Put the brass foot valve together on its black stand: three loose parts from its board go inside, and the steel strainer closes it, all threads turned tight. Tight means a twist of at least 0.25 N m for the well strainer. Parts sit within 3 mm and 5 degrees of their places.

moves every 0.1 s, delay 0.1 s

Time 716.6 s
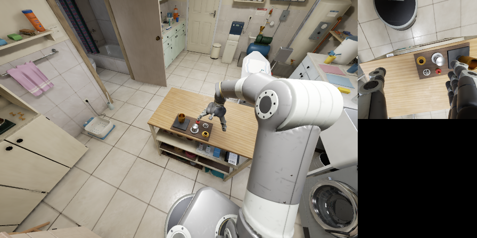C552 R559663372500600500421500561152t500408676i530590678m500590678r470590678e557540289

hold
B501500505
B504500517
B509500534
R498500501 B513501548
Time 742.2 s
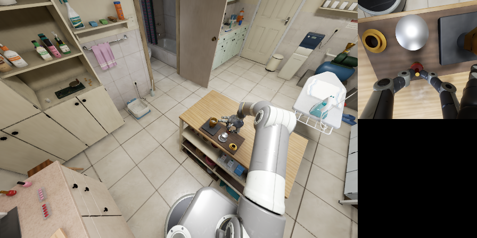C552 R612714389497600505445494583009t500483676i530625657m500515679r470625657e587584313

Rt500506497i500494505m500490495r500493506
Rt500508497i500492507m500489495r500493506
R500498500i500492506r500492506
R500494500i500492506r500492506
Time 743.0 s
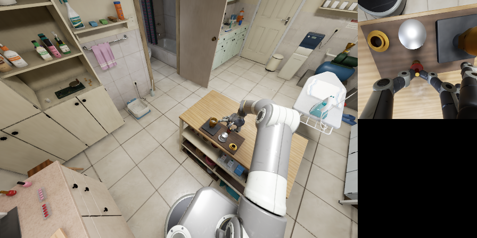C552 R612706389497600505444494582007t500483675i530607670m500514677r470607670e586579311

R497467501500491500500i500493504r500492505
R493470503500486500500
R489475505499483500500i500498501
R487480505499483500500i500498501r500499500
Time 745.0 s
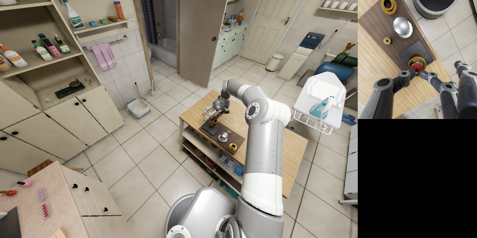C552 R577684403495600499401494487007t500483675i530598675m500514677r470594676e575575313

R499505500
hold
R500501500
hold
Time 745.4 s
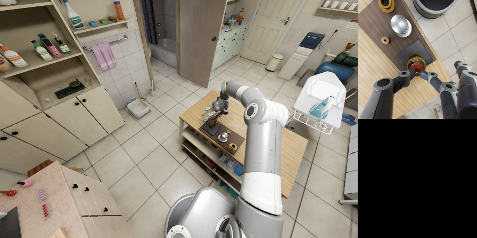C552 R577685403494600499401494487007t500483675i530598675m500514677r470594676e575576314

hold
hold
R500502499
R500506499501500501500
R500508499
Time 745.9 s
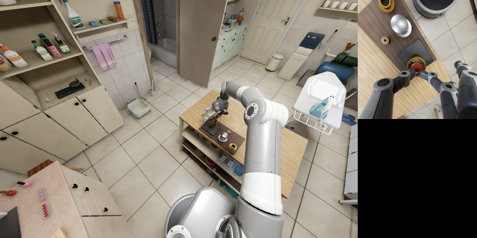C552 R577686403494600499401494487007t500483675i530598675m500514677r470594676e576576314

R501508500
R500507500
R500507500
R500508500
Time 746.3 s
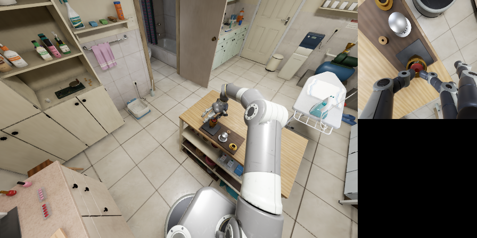C552 R577690403493600500401494487007t500483675i530598675m500514677r470594676e576578314

R500508500
R500506500
R500503500
R500501500
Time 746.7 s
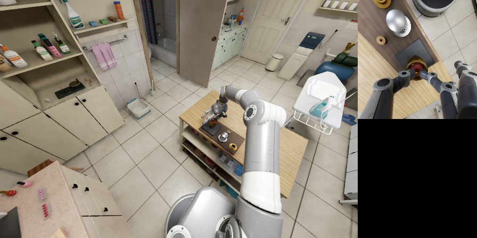C552 R577693403493600500401494487007t500483675i530598675m500514677r470594676e576580315

hold
hold
R500499499t500505498i500499500m500492498
R500497499t500502499m500497499
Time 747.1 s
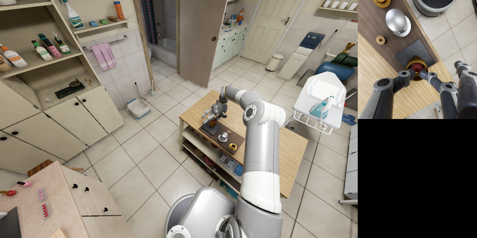C552 R577693403494600500401494487008t500483675i530598675m500514678r470594676e576580315

R501493500t500499500i500501500m500501500
R502489498500499500500t500498500i500501500m500502499
R509489489499497500500t500497500m500503499
R517491478499495499500t500495500i500503498m500505500r500504498
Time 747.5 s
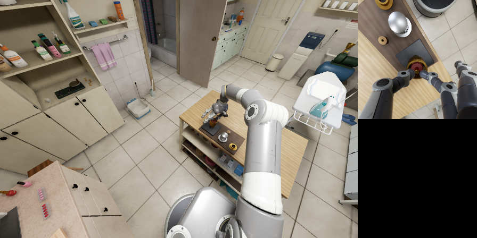C552 R578690401494600499401494485012t500481676i530599675m500516677r470594676e577576313

R526495467500491499500t500486500i500513492m500513501r500517491
R531500459500487499500t500482500i500519487m500518501r500520489
R533504456500485499500t500485500i500519487r500516490
R533508457500485499500i500513490m500509500r500514490e519481478
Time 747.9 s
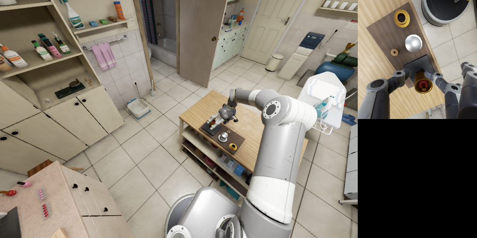C552 R593690382496600499407496464047t500464676i530619662m500534678r470615665e586565303

R532512458500484499500i500507494e519486480
R531516459500483499500t500498500i500503497r500507494e521491482
R530522461500484499500i500503497r500504497
R528527464500486499500i500503497
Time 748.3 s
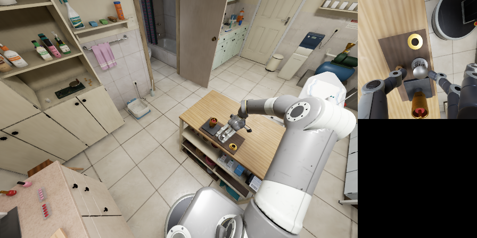C552 R605697366498600499417498444051t500462676i530620661m500536678r470624658e595560295

R522530471500489499500i500503497
R516531480500492499500i500503497
R509527488500495500500i500506494
R504522494500497500500
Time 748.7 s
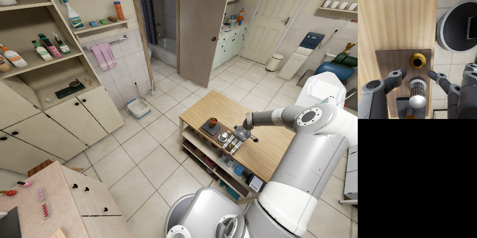C552 R612710356498600499425498434052t500462676i530618663m500537678r470625657e602565293

R502514497
R501508499
R500504500
hold
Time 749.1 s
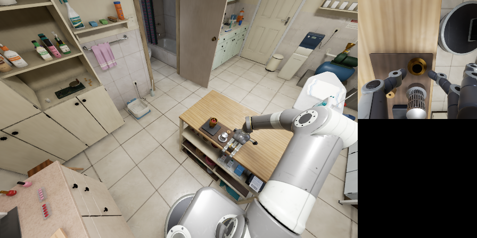C552 R613714355499600499426499433052t500462676i530619662m500537678r470625657e603568295

hold
hold
R500500500
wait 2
R500505500
R500510500
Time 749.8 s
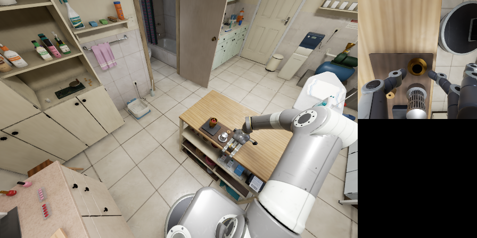C552 R613715355499600499426499433052t500462676i530619662m500537678r470625657e603569295

R500512500
R500511500
R500509500
R500506500
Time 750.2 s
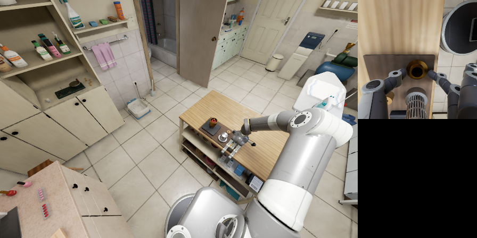C552 R613720355499600499426498433052t500462676i530619662m500537678r470625657e604572297

R500503500
R500502500
hold
hold
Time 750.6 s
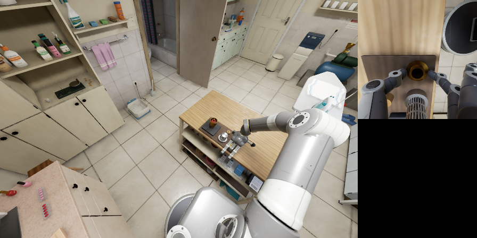C552 R613721355499600499426499433052t500462676i530619662m500537678r470625657e604573297

hold
R500500499t500505500m500495500
R501501499
Rt500505500m500495500
Ri500505495m500495499
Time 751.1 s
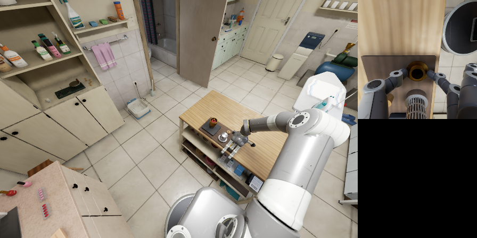C552 R613721355499600499426499433046t500465676i530619662m500534678r470625657e604573297

Rt500506498i500503498m500489497r500497503
Rt500507498i500500499m500488497r500494505
Rt500507498i500498502m500488497r500493506
Rt500506499i500494504m500488497r500493505
Rt500507499i500492506m500487497r500493505
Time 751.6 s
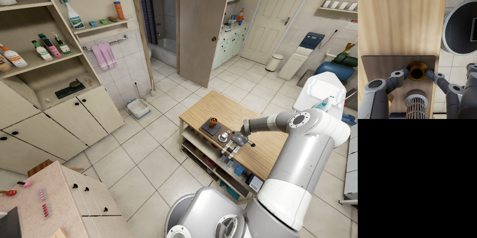C552 R613721355499600499426499433039t500468675i530618662m500531677r470619662e604573297

Ri500492506m500486496r500493505
Rt500508498i500492505m500484496r500492505
Rt500508498i500493504m500483495r500492505
R500501500t500509498i500494503m500482495r500492505
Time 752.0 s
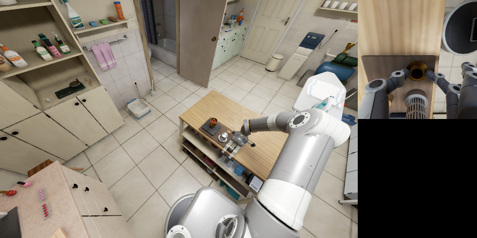C552 R613721355499600499426499433039t500469675i530608670m500531678r470609669e604573297

Ri500493504m500481495r500492505
R500500500i500492504r500493504
R500499500
R501496500t500512497i500495502m500480494r500497501
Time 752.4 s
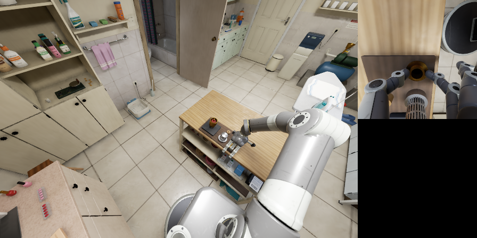C552 R613721355499600499426499433038t500469675i530599674m500530678r470600674e604572297

R501492500
R499484501i500498501r500497501
R498476503500499500500
R494467508500497500500
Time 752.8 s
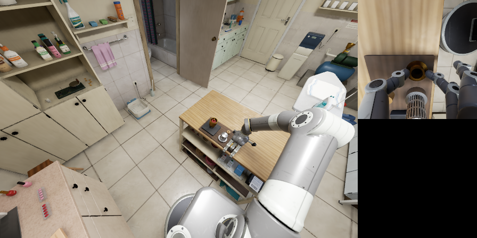C552 R613716355499600499426499433038t500469675i530596676m500530678r470597675e603568295

R489461513499495500500
R484459520499494500500
R478461528500493501500
R475465533500493501500
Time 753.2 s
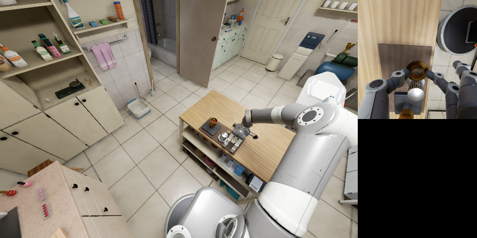C552 R607699363499600499432499427038t500469675i530595676m500530678r470596676e598561293

R472470536499492500500
R470475539499492500500
R468479540500493500500
R469484541500493500500
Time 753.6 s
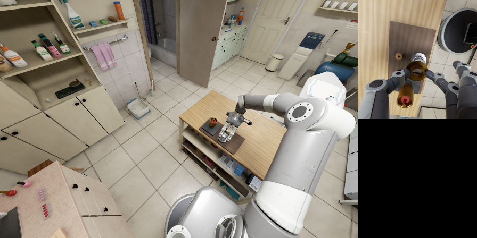C552 R595686379498600498441497419038t500470675i530595676m500530678r470596676e590563300

R469488541500493500500
R471494538501495500500
R474499532501496500500
R481504524
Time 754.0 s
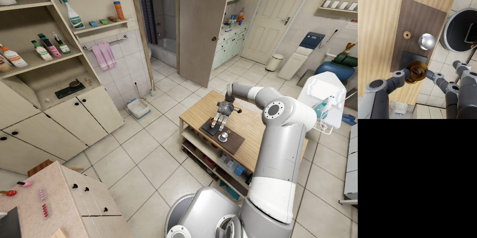C552 R582682396498600498448497414038t500470675i530595676m500530678r470596676e582572309

R488507517501499500500
R494508509
R498506503
R499503500
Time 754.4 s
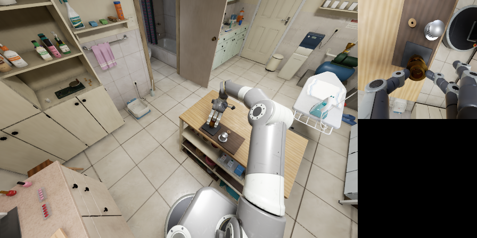C552 R577685403498600498450497413038t500470675i530595676m500530678r470596676e579578313

hold
R500500500
hold
hold
R500503500499500500500
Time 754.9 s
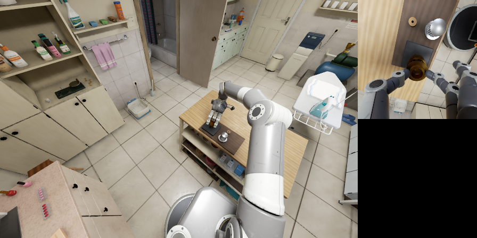C552 R577686403498600498450498413038t500470675i530595676m500530678r470596676e579578313

R500506500498500499500
R500508501
R500507501
R501508499
